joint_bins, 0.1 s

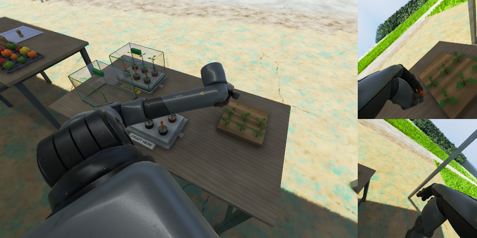R joints 60 92 -17 118 91 -93 44, 514 -304 1319, 0 0 -100, 100 0 0, 96, tips 17 -13 122, 29 106 123, 6 107 125, -18 107 121. L joints 8 52 -15 115 27 -73 47, 568 343 941, 2 -1 -100, -97 -24 -1, 2, tips 17 -37 124, 24 -58 125, 6 -54 124, -13 -42 58. Torso joints 695. Base. Head 52 50. Camera 98 60 1445, 40 50 -77, 78 -62 0

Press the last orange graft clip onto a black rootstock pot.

128 128 128 128 128 128 128 255 128 128 128 128 128 128 128 128 128 128 128 128 110 134 143 137 137 134 120 0 128 128 128 128 128 128 128 128 128 128 128 128 128 128 128 128 128 128
